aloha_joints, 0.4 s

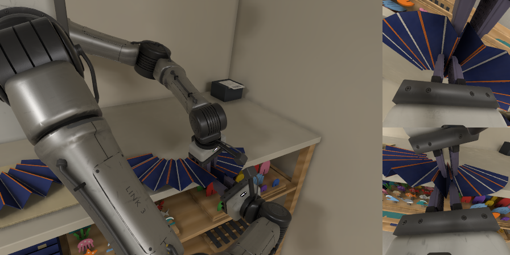R joints 17 43 -36 83 139 -75 60, 432 -214 844, -10 100 0, 96 10 28, 16. L joints 75 -11 -103 82 63 -91 18, 429 -152 869, 24 19 -95, -95 -16 -28, 13. Torso joints 430. Base. Camera 19 -650 1315, 50 73 -46, 84 -54 7
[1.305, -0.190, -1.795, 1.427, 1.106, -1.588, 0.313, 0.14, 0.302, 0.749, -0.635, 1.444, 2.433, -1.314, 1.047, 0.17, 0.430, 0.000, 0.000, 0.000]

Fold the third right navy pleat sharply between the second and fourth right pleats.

[1.323, -0.207, -1.848, 1.497, 1.013, -1.618, 0.406, 0.07, 0.259, 0.749, -0.596, 1.478, 2.424, -1.294, 0.950, 0.07, 0.430, 0.000, 0.000, 0.000]
